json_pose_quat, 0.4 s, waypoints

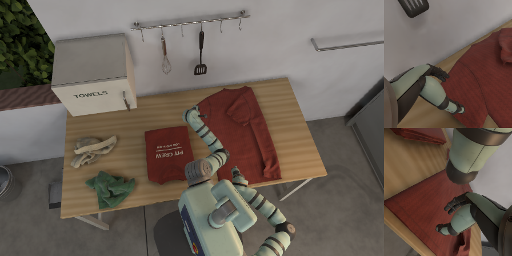R 303 209 878, 25 -6 -97, 23 97 0, 36, tips 12 15 105, 18 63 106, 3 64 105. L 266 657 882, 33 -8 -94, -23 -97 0, 69, tips 12 2 104, 18 -80 105, 3 -80 105. Base. Camera -105 -116 2335, 18 43 -89, 92 -38 0
{"right": {"position": [0.303, 0.209, 0.878], "rotation": [0.130, 0.115, 0.985, -0.016], "gripper": 0.036, "thumb": [0.012, 0.015, 0.105], "index": [0.018, 0.063, 0.106], "middle": [0.003, 0.064, 0.105]}, "left": {"position": [0.266, 0.657, 0.882], "rotation": [0.021, 0.978, -0.114, 0.173], "gripper": 0.069, "thumb": [0.012, 0.002, 0.104], "index": [0.018, -0.080, 0.105], "middle": [0.003, -0.080, 0.105]}, "base": [0.000, 0.000, 0.000]}

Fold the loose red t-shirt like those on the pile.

{"right": {"position": [0.295, 0.210, 0.876], "rotation": [0.118, 0.114, 0.986, -0.016], "middle": [0.003, 0.063, 0.105]}, "left": {"position": [0.261, 0.661, 0.880], "rotation": [0.018, 0.983, -0.088, 0.158], "gripper": 0.067, "thumb": [0.012, 0.000, 0.105], "index": [0.018, -0.078, 0.105], "middle": [0.003, -0.078, 0.105]}}
